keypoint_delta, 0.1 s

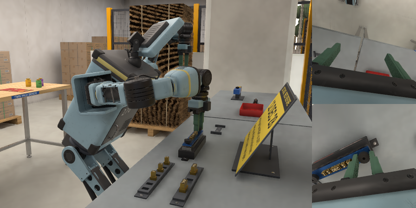R 179 325 1137, 0 100 -1, 57 1 82, 26. L 161 104 1652, 0 100 0, 35 0 94, 110. Base. Camera 393, 0 20 98, 100 -1 0

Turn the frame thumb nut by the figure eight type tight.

R499500499497500523507500480 L500500500 B500500500
